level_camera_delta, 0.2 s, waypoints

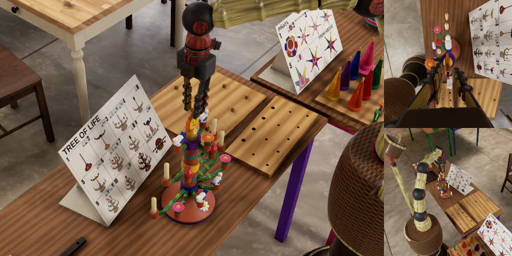R 42 967 1103, -1 100 -1, -81 0 59, 25. Base. Camera 1387, 3 69 72, 100 -4 0

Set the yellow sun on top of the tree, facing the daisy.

R514472500500500500500 B500500500
